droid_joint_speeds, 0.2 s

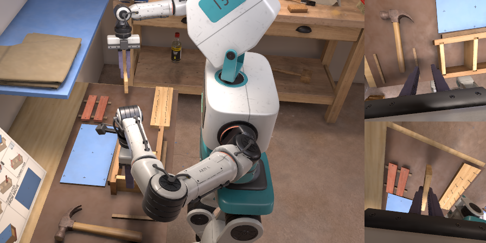R joints 120 67 -121 88 -64 86 96, 454 -380 994, -5 25 -97, -98 -19 0, 14. L joints 115 50 -105 125 106 -85 71, 358 189 1000, 0 0 -100, -2 -100 0, 36. Torso joints 369. Base. Camera 235 1003 1974, -2 -75 -66, -100 -3 6

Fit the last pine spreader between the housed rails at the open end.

[-0.04, -0.12, 0.10, 0.33, 0.01, 0.04, -0.24, 1.00, 0.00, 0.00, 0.00, 0.00, 0.00, 0.00, 0.00, 0.72, 0.000, 0.000, 0.000, 0.00]
